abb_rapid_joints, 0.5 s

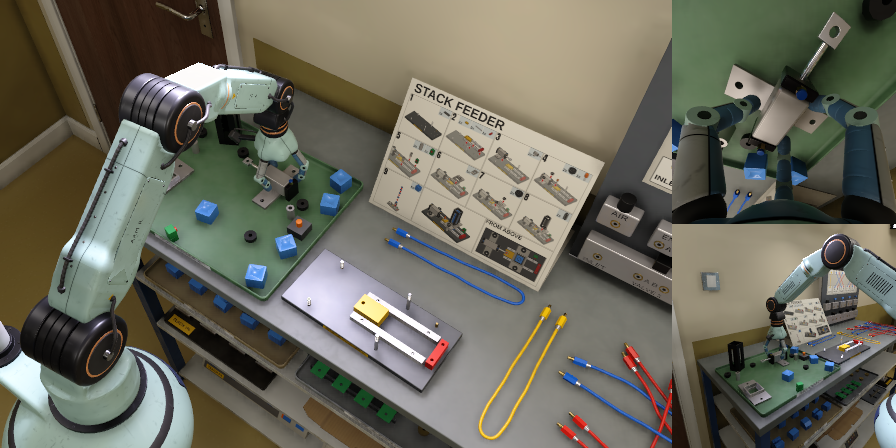R joints -7 43 82 -1 51 11, 576 72 941, 0 0 -100, 100 -5 0, 61, tips 0 -39 146, 33 19 146, -34 20 146. Torso joints 310. Base. Camera -181 -621 2104, 49 35 -80, 57 -82 -1
MoveAbsJ [-7.0,42.6,81.6,-0.7,50.9,10.6], vmax, fine, tool0;
g_MoveTo 61.1;
Set_thumb [0.0,-38.5,146.5];
Set_index [33.1,19.3,146.3];
Set_middle [-33.6,19.6,146.4];
Set_torso [309.8];
Set_base [0.0,0.0,0.0];

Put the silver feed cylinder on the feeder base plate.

MoveAbsJ [-7.0,42.6,81.6,-0.7,50.8,10.5], vmax, fine, tool0;
g_MoveTo 49.4;
Set_thumb [0.0,-31.2,146.5];
Set_index [27.6,16.0,146.3];
Set_middle [-28.1,16.8,146.4];
